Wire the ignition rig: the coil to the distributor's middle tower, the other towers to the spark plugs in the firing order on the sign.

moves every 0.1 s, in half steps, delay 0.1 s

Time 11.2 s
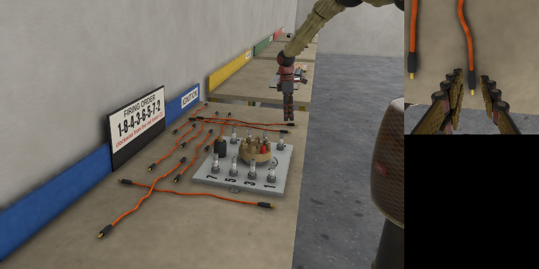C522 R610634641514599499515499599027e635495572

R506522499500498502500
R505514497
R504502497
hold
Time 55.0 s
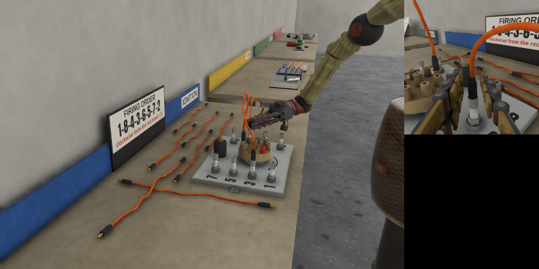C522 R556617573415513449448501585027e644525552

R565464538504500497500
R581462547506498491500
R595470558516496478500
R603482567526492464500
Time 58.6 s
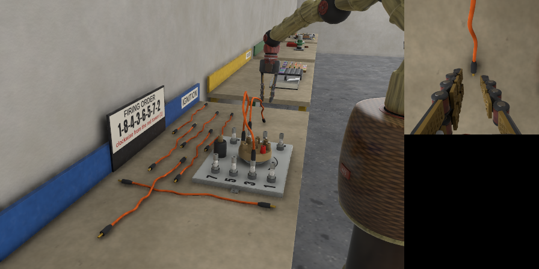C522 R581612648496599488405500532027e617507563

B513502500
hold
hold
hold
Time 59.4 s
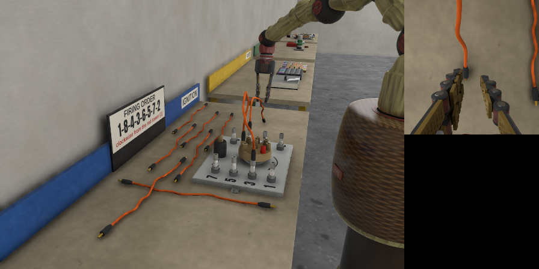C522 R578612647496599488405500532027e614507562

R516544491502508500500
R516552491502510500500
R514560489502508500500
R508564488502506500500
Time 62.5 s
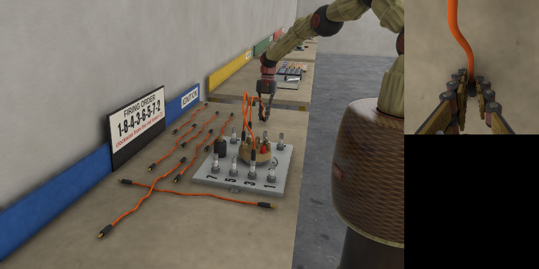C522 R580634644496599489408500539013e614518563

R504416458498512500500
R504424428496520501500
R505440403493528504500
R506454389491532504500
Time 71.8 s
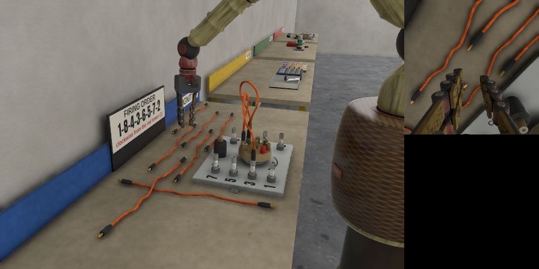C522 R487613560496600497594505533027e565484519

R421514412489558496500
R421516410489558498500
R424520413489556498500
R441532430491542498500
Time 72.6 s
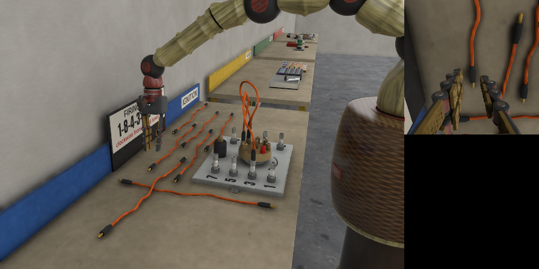C522 R459627531497599487595499469027e548506508

R504502499
hold
hold
hold
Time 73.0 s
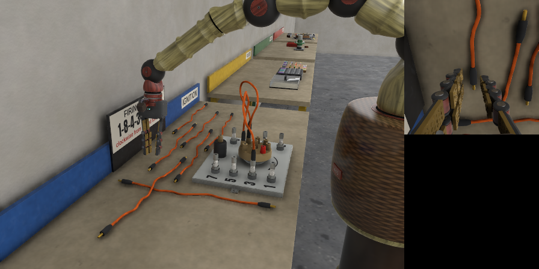C522 R460628531496599487595500469027e548506508

hold
R504496499
R506496499
hold
hold
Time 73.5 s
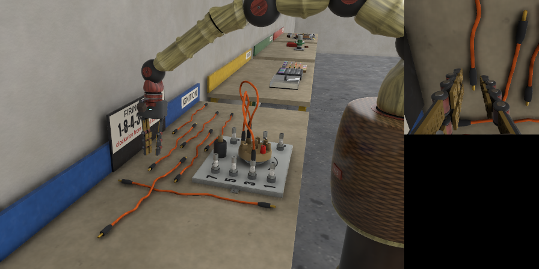C522 R460628531496599487595500469027e548506508

hold
R503512495
R503528493500500502500
R504542491
R502542491
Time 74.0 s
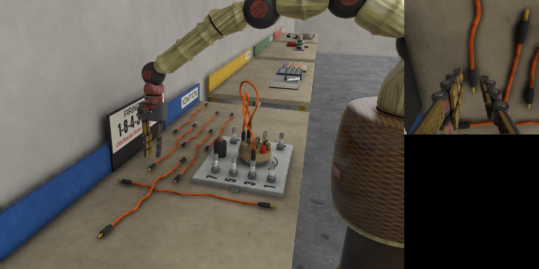C522 R460632530496599487595500469027e548509508

R504536491
R503520493498500502500
R503506495
hold
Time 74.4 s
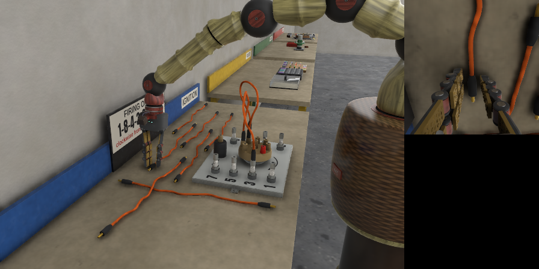C522 R460639529495599487595500469027e547514508

hold
hold
R502496498500500500473
hold
hold
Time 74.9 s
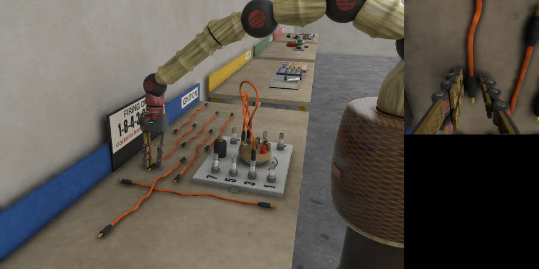C522 R460640529495599486595501469027e547514508

hold
hold
hold
hold
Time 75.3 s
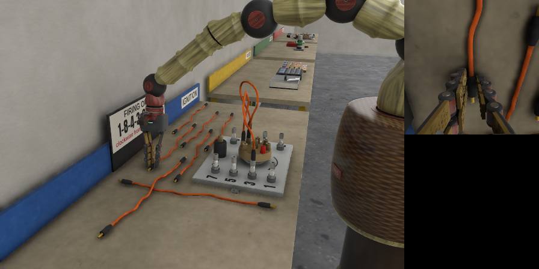C522 R460640529495599486595501469014e547514508

hold
hold
hold
hold
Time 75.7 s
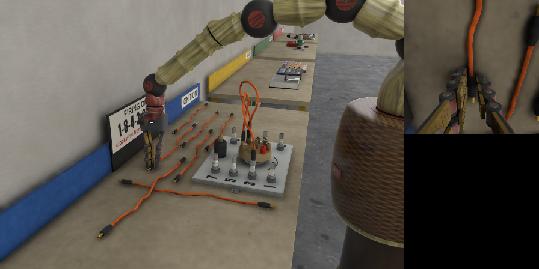C522 R460640529495599486595501469013e547514508

hold
R504474499
R504448499502500500500
R507416503504500499500
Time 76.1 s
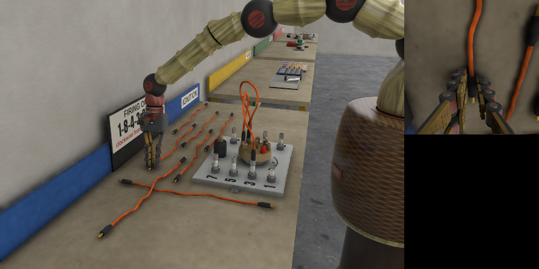C522 R460639529495599486595500469013e547513508

R515400505505500497500
R525386511512500498500
R534380518515502495500
R541380522519504494500
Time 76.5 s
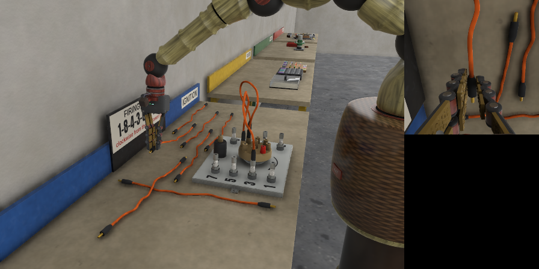C522 R462620531495599491595502469013e551496506

R544380526521504492500
R546382526523504491500
R546382526523502491500
R546382526523502493500
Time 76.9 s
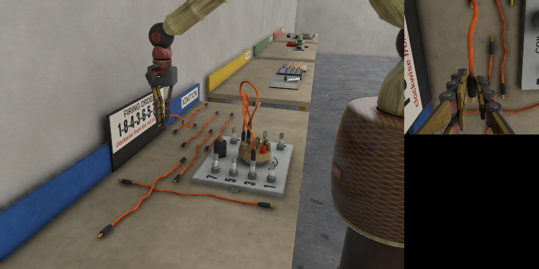C522 R472593537499600507594503466013e562471501

R546382527523504493500
R551386533525506491500
R557390540526508489500
R565400548527510484500
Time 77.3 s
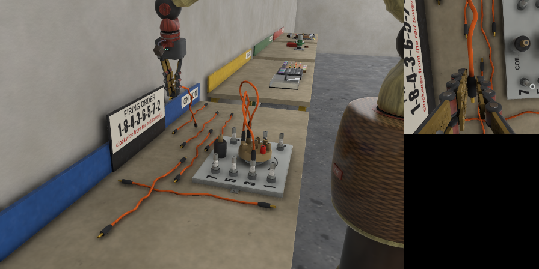C522 R481573542503598521593504465013e569460498

R573412557529514482500
R581436569530518478500
R589460578532520475500
R594492581533522471500
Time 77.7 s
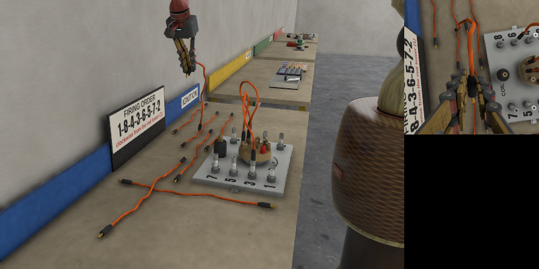C522 R495555553517591538590501457013e576452496

R595518575533522469500
R589550547536516468500
R576574515541508469500
R555590471540496474500
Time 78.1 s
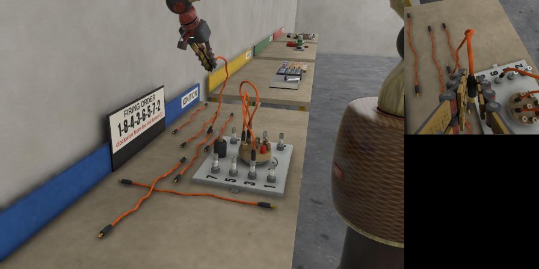C522 R514559568540575552583495444013e573457499

R531592439535488481500
R519594423529482484500
R513594422528482486500
R506598429530488486500
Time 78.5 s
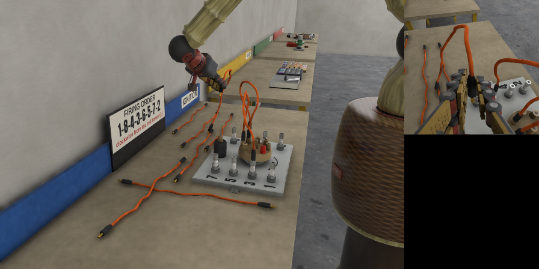C522 R521578558546553571585495448013e564470491

R500598439536492485500
R495592454536496487500
R495576466533498489500
R498554478525500493500
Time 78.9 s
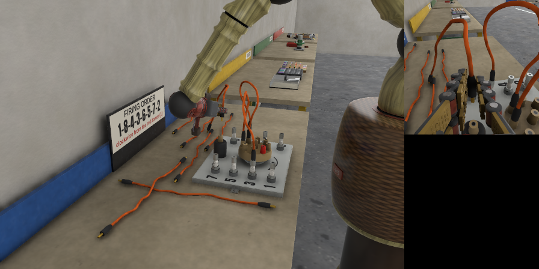C522 R521598545546529584588497453013e552495481

R501536485517498495500
R503516493
R504502499502500500500
hold
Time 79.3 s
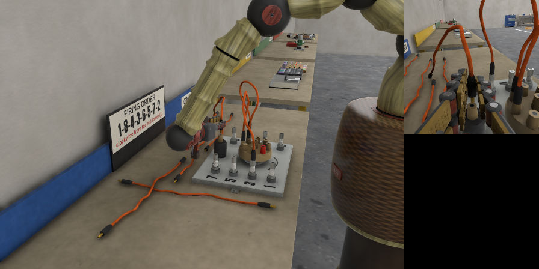C522 R520608542547515587588500453013e548510477

hold
hold
hold
R502498500
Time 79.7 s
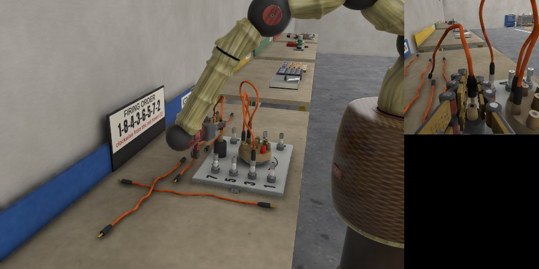C522 R520607542547515587588500452013e548511478

R500498502
hold
hold
hold
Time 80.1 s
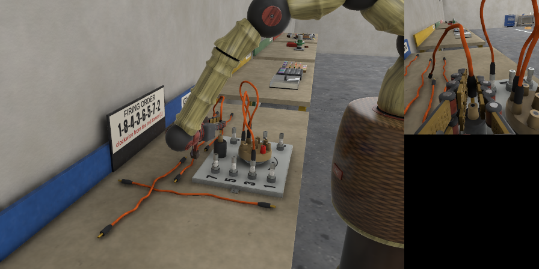C522 R520608542547515587588500452013e547511478

R504502499504500501500
R504508499506500501500
R504512499
R500510502
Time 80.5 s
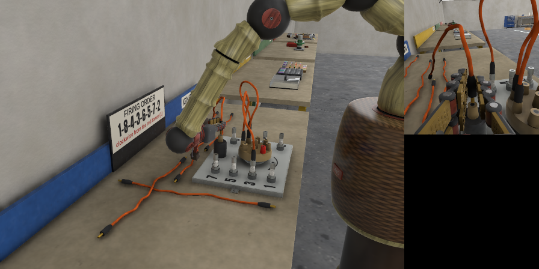C522 R520609542547514587588501452013e547513478

R502510502
R504510501
hold
hold
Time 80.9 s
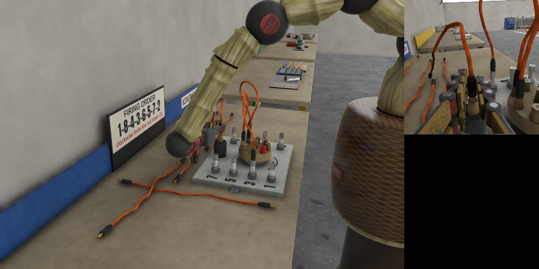C522 R520611542547513587588501452013e547516478

hold
R504510501498500500500
R505520503496500503500
R505520503
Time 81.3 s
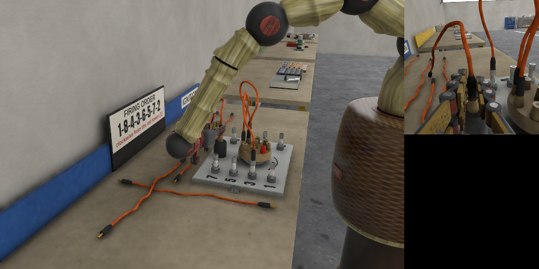C522 R520612542547513587588501452013e547516478

R505516503
R503514504
R503514504
R503516504
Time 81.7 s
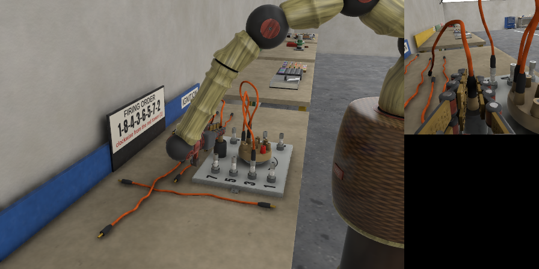C522 R520614542547513587588502452013e546518478

R505518503
hold
hold
R504506501496500501500
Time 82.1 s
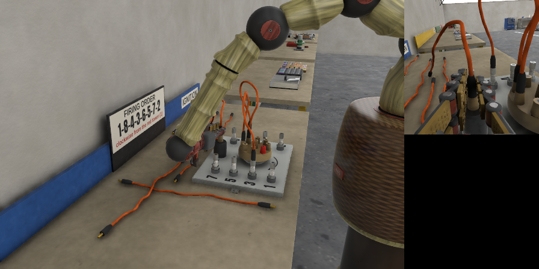C522 R520614542547512587588502452013e546519478

R504496501
R504494501
hold
hold
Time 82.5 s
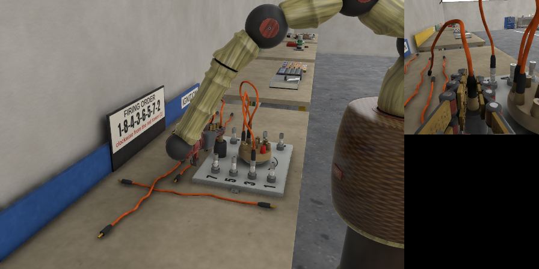C522 R520614542547513587588501452013e546518478

hold
R502494500500500500514
hold
hold
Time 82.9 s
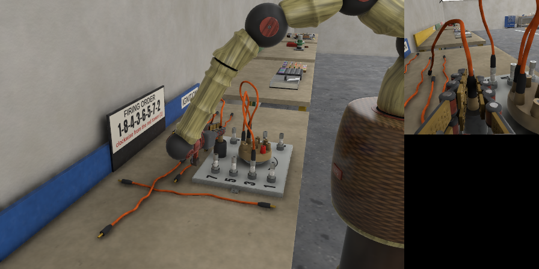C522 R520614542547514587588501452013e546517478

hold
hold
hold
hold
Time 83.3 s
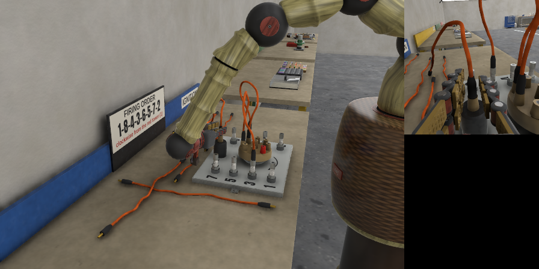C522 R520613542547514587588501452027e546517478

hold
hold
hold
R494486481
R482474461
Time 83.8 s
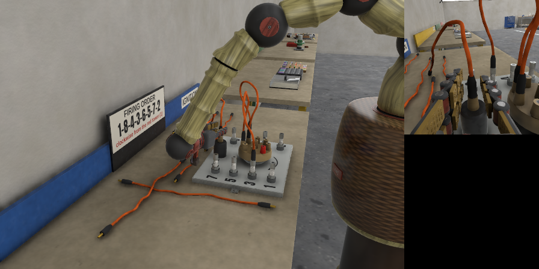C522 R520613542547513587588501452027e546517478

R468452443494494499500
R466438440487488496500
R472426461473478495500
R485426489462472491500
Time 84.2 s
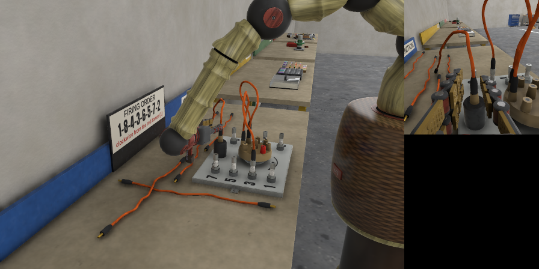C522 R513605532543517589590498457027e547509471

R494424509453466489500
R495428515451464489500
R493430516451464489500
R491432514453464489500
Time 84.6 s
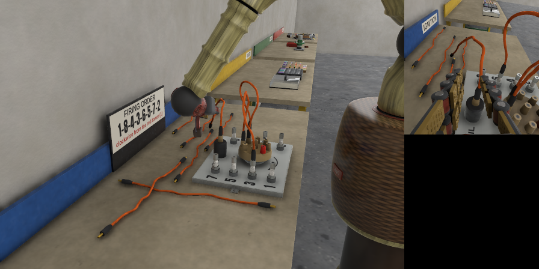C522 R511589532521546586597481487027e564471473

R491434514453464487500
R493434516451464487500
R493432518451464489500
R493434518451464489500
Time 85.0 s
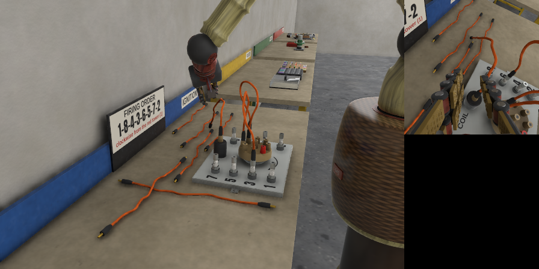C522 R509576534504572569594474521027e582449480

R493436518453464487500
R491438518453464487500
R492442522455462489500
R495446527457460488500
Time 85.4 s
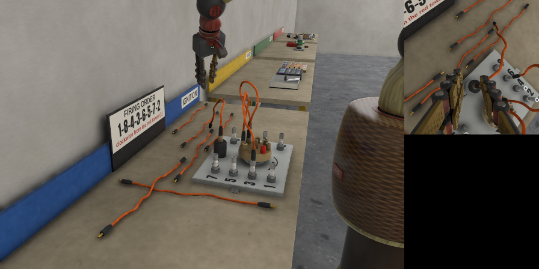C522 R507564537497589545584478549027e591439486

R503454536459456488500
R511460547461452489500
R522474561467448490500
R535492573476444491500
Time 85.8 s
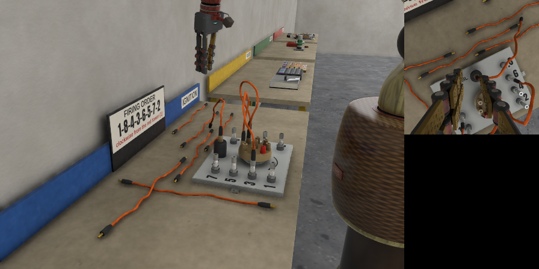C522 R507554545494599516563491577027e595435496

R545510583485440495500
R553522591492438500500
R560532596498438500500
R563536600502438502500
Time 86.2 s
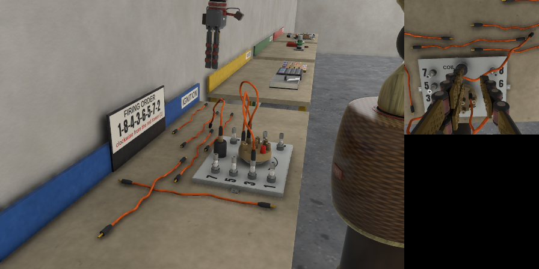C522 R516556562494600500525501597027e596438509

R563542600502438502500
R560544598503438504500
R558550597501438504500
R556554595501436504500
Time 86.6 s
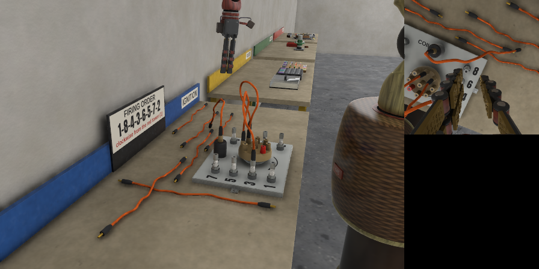C522 R528565583493600497481501598027e598443521

R551564590501436504500
R545568585501438504500
R540574578501438504500
R535580573501438504500
